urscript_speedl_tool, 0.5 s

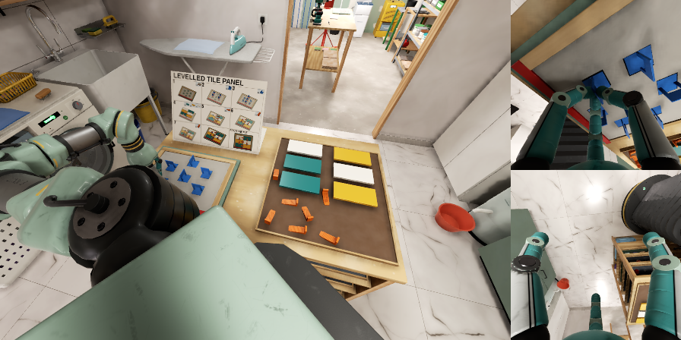R 555 375 -231, 0 100 0, -65 0 76, 142, tips 0 -82 147, 71 41 147, -71 41 147. L -365 584 460, 10 99 -3, 23 1 97, 1, tips 0 10 146, 7 -4 145, -6 -4 146. Base. Head 50 50. Camera 642, 0 76 64, 100 0 0

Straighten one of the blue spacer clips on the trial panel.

speedl(in_tool([0.000, 0.000, 0.000, 0.00, 0.00, 0.00]), a=5) # right
rq_move(0) # right
set_thumb([0.000, 0.000, 0.000]) # right
set_index([0.000, 0.000, 0.000]) # right
set_middle([0.000, 0.000, 0.000]) # right
speedl(in_tool([-0.003, -0.002, -0.018, -0.22, 0.03, 0.02]), a=5) # left
rq_move(255) # left
set_thumb([0.000, 0.000, 0.000]) # left
set_index([0.001, 0.003, 0.002]) # left
set_middle([-0.003, 0.003, 0.002]) # left
set_base([0.000, 0.000, 0.000])
set_head([0.00, 0.00])
